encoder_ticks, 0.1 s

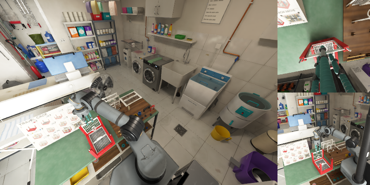R joints 3 -26 70 53 -18 67 -28, 674 189 193, 0 0 -100, 54 -84 0, 40. Torso joints 982. Base. Camera 7 117 984, 59 -47 -66, -62 -78 0
2084,1747,2841,2654,1842,2806,1731,40,982,0,0,2048

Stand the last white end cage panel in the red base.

2083,1754,2788,2664,1825,2858,1695,40,982,0,0,2048
